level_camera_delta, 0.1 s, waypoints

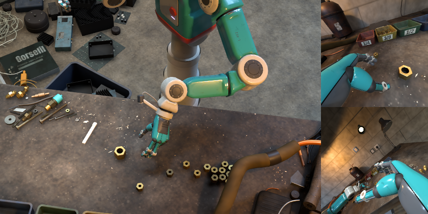R -204 823 966, 77 -12 -63, -63 2 -78, 63, tips 10 -8 81, 14 69 82, 3 70 83, -8 70 80, -19 69 68. L -23 1013 621, -59 80 -12, -21 0 98, 48, tips 10 -2 82, 16 -59 83, 4 -60 83, -7 -26 44, -14 -26 39. Camera 1068, 2 81 59, 100 -2 0

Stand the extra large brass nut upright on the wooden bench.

R500500500500500500500 L483504501501498501501t500500500i500500500m500500500r500500500l500500501
